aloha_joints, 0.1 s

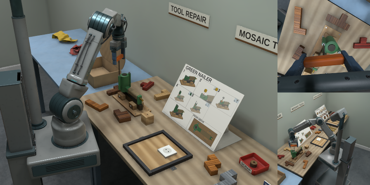R joints -27 32 37 83 -20 72 -70, 401 429 264, 0 -1 -100, 70 72 -1, 83. Torso joints 560. Base. Camera -5 -1241 980, 26 84 -48, 95 -30 0
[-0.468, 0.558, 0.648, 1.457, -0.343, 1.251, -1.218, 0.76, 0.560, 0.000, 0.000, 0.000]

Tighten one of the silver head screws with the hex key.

[-0.539, 0.536, 0.536, 1.459, -0.281, 1.228, -0.772, 0.67, 0.559, 0.000, 0.000, 0.000]
